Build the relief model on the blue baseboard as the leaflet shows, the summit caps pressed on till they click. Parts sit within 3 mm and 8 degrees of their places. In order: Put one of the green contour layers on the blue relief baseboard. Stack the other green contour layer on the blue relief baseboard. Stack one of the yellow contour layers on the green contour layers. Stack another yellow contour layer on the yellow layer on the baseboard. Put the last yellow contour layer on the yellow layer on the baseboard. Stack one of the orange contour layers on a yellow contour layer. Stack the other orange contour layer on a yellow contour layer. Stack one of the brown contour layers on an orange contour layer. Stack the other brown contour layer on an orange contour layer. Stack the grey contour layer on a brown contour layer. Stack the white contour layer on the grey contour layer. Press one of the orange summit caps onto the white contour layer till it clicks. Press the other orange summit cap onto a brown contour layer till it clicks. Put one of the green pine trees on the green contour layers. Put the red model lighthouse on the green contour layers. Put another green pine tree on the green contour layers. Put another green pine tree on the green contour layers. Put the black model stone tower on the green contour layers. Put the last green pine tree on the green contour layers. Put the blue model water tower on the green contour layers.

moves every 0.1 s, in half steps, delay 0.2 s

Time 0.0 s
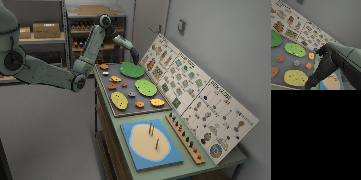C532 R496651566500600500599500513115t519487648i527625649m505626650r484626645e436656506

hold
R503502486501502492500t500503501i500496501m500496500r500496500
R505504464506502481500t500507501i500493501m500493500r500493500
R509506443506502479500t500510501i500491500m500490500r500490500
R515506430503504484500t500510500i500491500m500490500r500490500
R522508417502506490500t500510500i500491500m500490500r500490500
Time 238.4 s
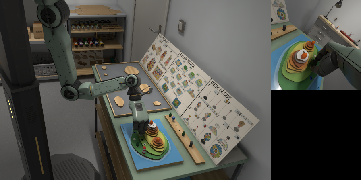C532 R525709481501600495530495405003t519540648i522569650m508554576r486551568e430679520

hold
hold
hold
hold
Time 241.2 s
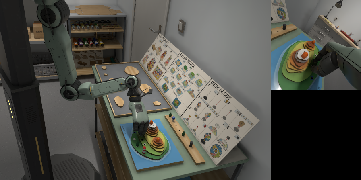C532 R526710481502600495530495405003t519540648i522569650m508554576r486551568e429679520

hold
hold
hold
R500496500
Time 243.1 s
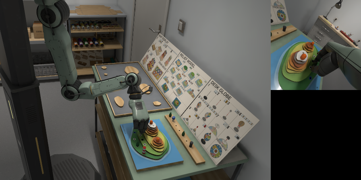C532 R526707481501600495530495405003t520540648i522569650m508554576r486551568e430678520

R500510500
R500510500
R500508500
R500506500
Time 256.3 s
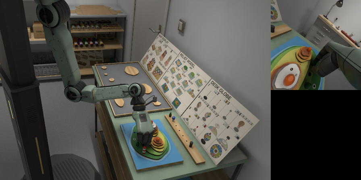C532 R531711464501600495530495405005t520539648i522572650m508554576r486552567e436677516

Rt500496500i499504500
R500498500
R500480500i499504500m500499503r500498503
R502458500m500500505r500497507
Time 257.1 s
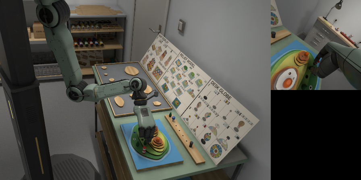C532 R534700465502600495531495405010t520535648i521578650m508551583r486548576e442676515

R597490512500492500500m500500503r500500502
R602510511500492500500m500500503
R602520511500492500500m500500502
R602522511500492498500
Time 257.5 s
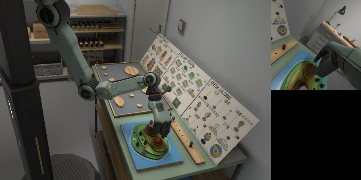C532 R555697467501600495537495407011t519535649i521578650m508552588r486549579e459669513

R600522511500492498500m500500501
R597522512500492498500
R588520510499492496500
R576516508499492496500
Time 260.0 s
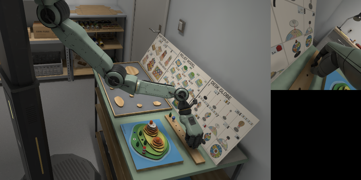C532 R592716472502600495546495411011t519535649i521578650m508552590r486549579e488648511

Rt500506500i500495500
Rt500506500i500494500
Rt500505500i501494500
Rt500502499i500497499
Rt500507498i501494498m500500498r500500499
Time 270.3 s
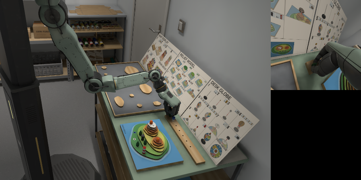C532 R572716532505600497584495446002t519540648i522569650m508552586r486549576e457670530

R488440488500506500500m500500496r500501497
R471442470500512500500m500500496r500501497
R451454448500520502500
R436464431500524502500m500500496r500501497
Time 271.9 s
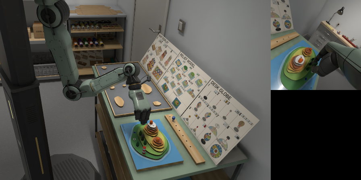C532 R522696480502600496536495407002t519540648i522570650m508554576r486551568e430678520

R485552485
R495538495
R500516500500500500500
R500504500
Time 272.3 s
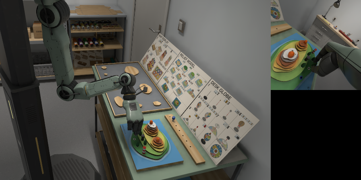C532 R518706475501600495530495405002t519540648i522570650m508554576r486551568e424679520

hold
hold
Rt503512496r500501500
hold
hold
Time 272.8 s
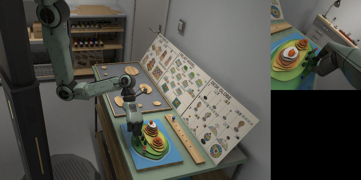C532 R518707475501600495530495405002t519540648i522570650m508554576r486551567e424679520

R500504500
R500508498
R498510498
R498512500
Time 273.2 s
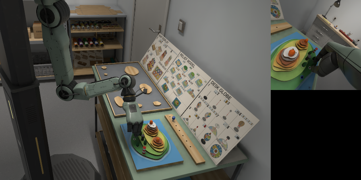C532 R518708475501600495530495405002t520540648i522570650m508554576r486552568e424679520

R500512500
R500510500
R500510500
R500510500
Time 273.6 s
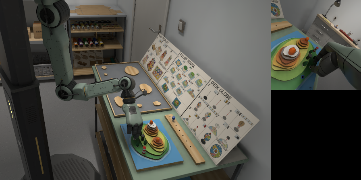C532 R518710475501600495530495405002t520540648i522570650m508554576r486552568e423679520

R500508500
R500506500
R500504500t501512497
hold
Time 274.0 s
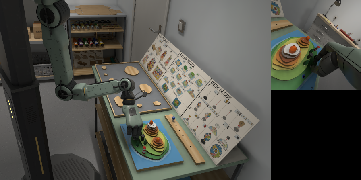C532 R518712475501600495530495405002t520540648i522570650m508554576r486552568e422679520

hold
hold
hold
R500504500t501506498i501494498
R500508500t500499500i500499500
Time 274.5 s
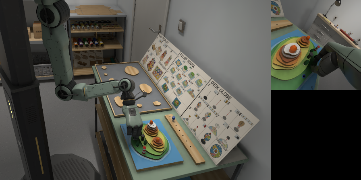C532 R518712475501600495530495405003t520540648i522569650m508554576r486552568e422679520

Ri500501500
R500502500
Rt500499500i500501500
Ri500501500
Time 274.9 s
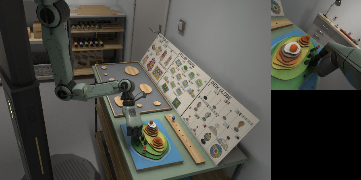C532 R518713475501600495530495405005t520538648i522571650m508554576r486552568e422679520

Rt500496500i499504500
R500496500
R500478500t500498500i499504500m500500502r500499503
R502456500500498500500i500503500m500497505r500499506
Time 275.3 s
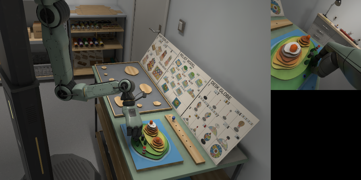C532 R518713475501600495530495405010t520535648i521574650m508554576r486552568e422679520

R512440510500492500500i500502500m500499508r500499506
R527436521500486500500m500500505r500499506
R550442538500478500500m500500503r500498505
R568450551500470500500m500500503r500498505
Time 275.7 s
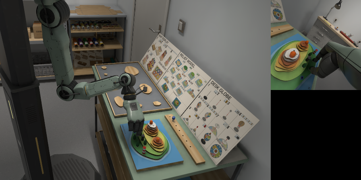C532 R521701477502600495535494407011t520534648i521577650m508552583r486550575e427679520

R576458559500466500500
R578468563502466500500m500500503
R580494564502466500500m500500503
R582518564500466500500
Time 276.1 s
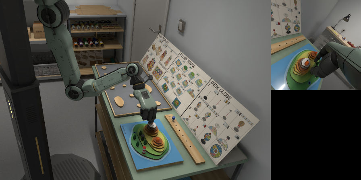C532 R537692490503600495557495418011t520534648i521577650m508552587r486548579e439677520

R582530564500466498500m500501502
R580532564502466498500
R578532561502466498500
R578532561502466498500
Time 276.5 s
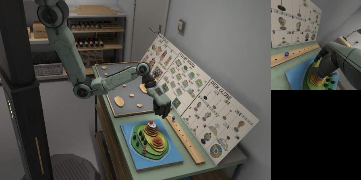C532 R555697505503600496577495436011t520534648i521577650m508552589r486548580e448674522

R571530556501470496500
R562526548501474496500
R548520539502480498500
R537514529502486498500
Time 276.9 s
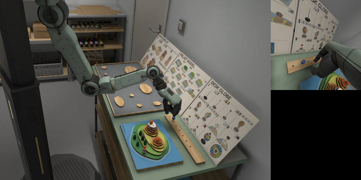C532 R571703517504600497589495455012t520534648i521577650m508553590r486548580e457670524

R519510516500492498500
R505504505
hold
hold
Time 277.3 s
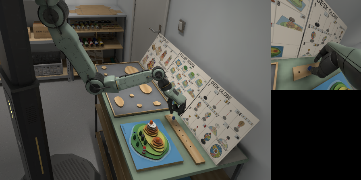C532 R576705522504600497592495462012t520534648i521577650m508553590r486548580e461669525

hold
hold
hold
R496512499
R494526501
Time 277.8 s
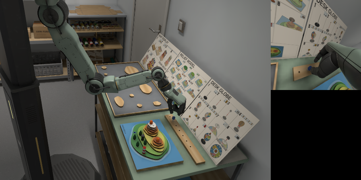C532 R576705522505600498592495462012t520534648i521577650m508553590r486548580e460669525

R496532501
R500530502
R500526502
R500520500
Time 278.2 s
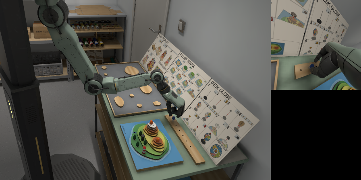C532 R575711522504600498592495462012t520534648i521577650m508553590r486548580e459670525

R498512500
R498504500
hold
hold
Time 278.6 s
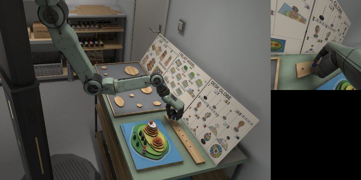C532 R575714522504600498592495462012t520534648i521577650m508553590r486548580e458670525

Rt500501500i500498500
Rt500504500i500495500
Ri500495500
Rt499504500i500495500
Rt499504500
Rt500502499i500497499
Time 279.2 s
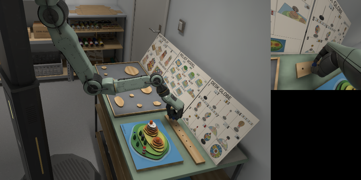C532 R575714522505600498592495462006t520538649i521573651m508553590r486548580e458670525

Rt501506498i501492497m500500497r500500498
Rt502511497i502488496m500499496r500500496
R500498500
R498484500t502512497i502489497m500500496r500500496
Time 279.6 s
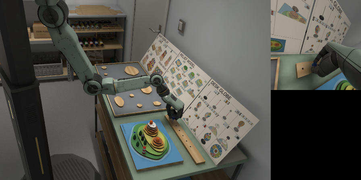C532 R575714522505600498592495462004t519538648i521571650m508552587r486548577e458670525

R494468497500498500500m500500496r500500497
R480460488500492500500m500500496r500501497
R464462477500484500500m500500496r500501497
R445470467500476500500
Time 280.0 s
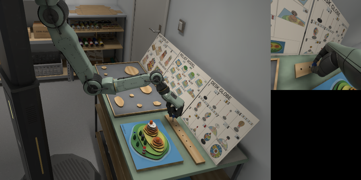C532 R573708521505600498593495464003t519539648i522571650m508552582r486549573e457671524

R432476459502468500500m500500496r500501497
R425480453502466500500
R423480453500466502500
R423482455500466502500m500501498r500501498
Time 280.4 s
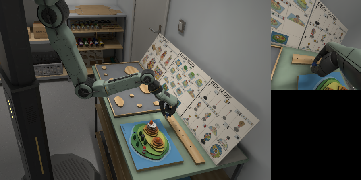C532 R559702512506600499599494486003t519539648i522571650m509552578r486550569e444675519

R423480455502466502500
R421480453502466502500
R423484453500466502500
R425496453500466502500
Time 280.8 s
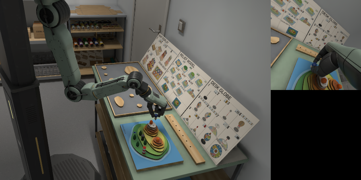C532 R542698502506600501599494512004t519539648i522571650m509553576r486551568e434678516

R427510456502466502500t503512496m500501500r500501500
R432520459502470502500
R442528465499474504500
R456532473499480504500
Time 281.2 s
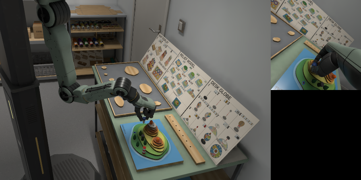C532 R526699492506600502593493536004t520539648i522571650m509554576r486552567e428679514

R469528480500488502500
R484518489500494502500
R494506497
hold
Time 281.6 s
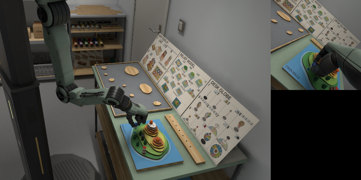C532 R519704488505600502589494546004t520539648i522571650m509554576r486552567e425679514

hold
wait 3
R500504498
R502508498
R502510498
